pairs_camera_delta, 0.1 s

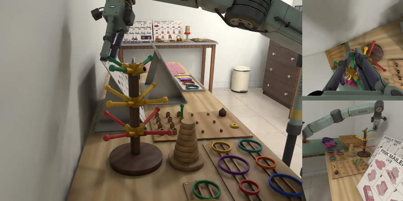R -121 -130 672, -20 94 -27, 24 32 92, 14. Base. Camera 399, 0 -94 -34

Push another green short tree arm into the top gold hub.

position x=+9 y=+5 z=-4 rotation rx=+0.1 ry=+0.0 rz=-0.1 grip=-13
